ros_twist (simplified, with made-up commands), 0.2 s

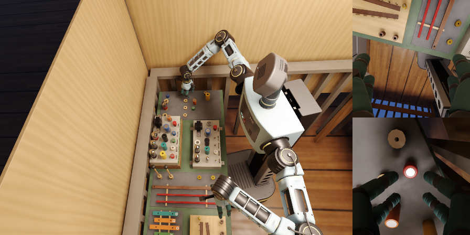R 322 -507 871, -1 1 -100, -70 -72 0, 34, tips 19 -25 131, 19 25 131, -19 26 131, -19 -25 131. L 341 299 1119, 0 0 -100, 0 -100 0, 112, tips 19 66 131, 19 -66 131, -19 -66 131, -19 66 131. Base. Camera 447 482 2176, 0 -53 -85, -97 19 -12

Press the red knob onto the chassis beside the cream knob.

right_twist: {linear: {x: 0.000, y: 0.000, z: 0.000}, angular: {x: 0.00, y: 0.00, z: 0.00}}
right_gripper: {position: 0.034}
right_thumb: {thumb_x: 0.000, thumb_y: 0.000, thumb_z: 0.000}
right_index: {index_x: 0.000, index_y: 0.000, index_z: 0.000}
right_middle: {middle_x: 0.000, middle_y: 0.000, middle_z: 0.000}
right_ring: {ring_x: 0.000, ring_y: 0.000, ring_z: 0.000}
left_twist: {linear: {x: 0.000, y: 0.000, z: 0.000}, angular: {x: 0.00, y: 0.00, z: 0.00}}
left_gripper: {position: 0.112}
left_thumb: {thumb_x: 0.000, thumb_y: 0.000, thumb_z: 0.000}
left_index: {index_x: 0.000, index_y: 0.000, index_z: 0.000}
left_middle: {middle_x: 0.000, middle_y: 0.000, middle_z: 0.000}
left_ring: {ring_x: 0.000, ring_y: 0.000, ring_z: 0.000}
cmd_vel: {linear: {x: 0.000, y: 0.000}, angular: {z: 0.00}}
